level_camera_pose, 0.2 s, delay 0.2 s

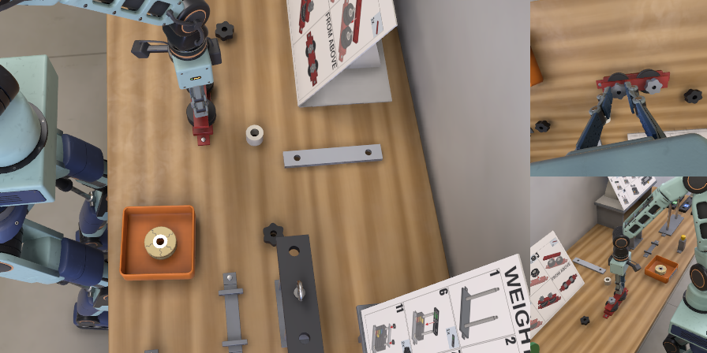R -116 1107 628, 1 100 -1, -24 1 97, 29. Base. Camera 1183, 1 92 39, 100 -1 0
R471777407501600499476501597029 B500500500

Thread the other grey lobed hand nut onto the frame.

R471777407501600500476501597019
